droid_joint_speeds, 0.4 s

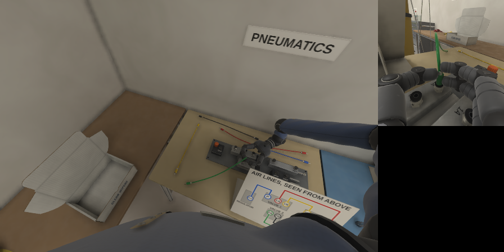R joints 60 53 -106 74 -67 72 67, 515 -330 89, -45 88 -17, 88 47 4, 4, tips 0 -16 158, 15 7 160, -15 13 159. Torso joints 915. Base. Camera 131 -8 923, 60 2 -80, 2 -100 -1

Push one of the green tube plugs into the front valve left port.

[0.00, 0.00, 0.00, 0.00, 0.00, 0.00, 0.00, 0.70, 0.000, -0.066, 0.018, 0.000, 0.077, 0.010, 0.000, 0.058, 0.010, 0.001, 0.000, 0.000, 0.000]
